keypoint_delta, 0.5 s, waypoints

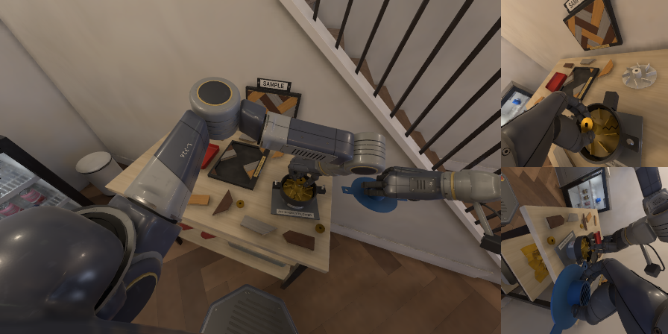R 368 399 279, 7 82 57, -99 0 13, 45, tips 16 15 124, 23 75 126, 6 75 125, -10 43 56, -22 42 51. L 165 428 340, 0 100 1, 60 0 -80, 22, tips 16 -28 124, 24 -64 125, 6 -65 125, -10 -43 56, -22 -42 51. Base. Head 20 47. Camera 556, 0 73 68, 100 0 0

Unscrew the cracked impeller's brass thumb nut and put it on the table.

R500500500485500502514499498t500523495i500489498m500489497r500500500l501499501 L442482495485499507514499491t501485496i499506499m499507497r500500499l500500500 B500500500 E499500
